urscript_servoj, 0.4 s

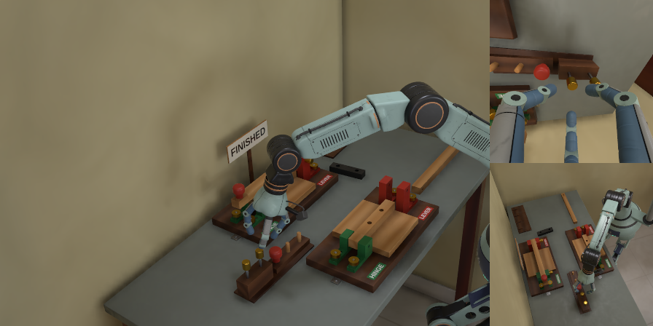R joints -13 35 61 -4 57 -16, 653 146 153, 28 4 -96, 82 51 26, 52, tips 0 -34 147, 29 17 146, -30 17 147. Torso joints 181. Base. Camera 517 1391 1150, 11 -85 -52, -99 -7 -9
servoj([-0.2306, 0.6144, 1.0722, -0.0774, 0.9881, -0.2817])
rq_move(162)
set_thumb([0.000, -0.034, 0.147])
set_index([0.029, 0.017, 0.146])
set_middle([-0.030, 0.017, 0.147])
set_torso([0.181])
set_base([0.000, 0.000, 0.0000])

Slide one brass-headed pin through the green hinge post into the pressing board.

servoj([-0.2328, 0.6561, 1.0368, -0.0753, 0.9728, -0.2928])
set_index([0.029, 0.017, 0.145])
set_middle([-0.030, 0.018, 0.147])
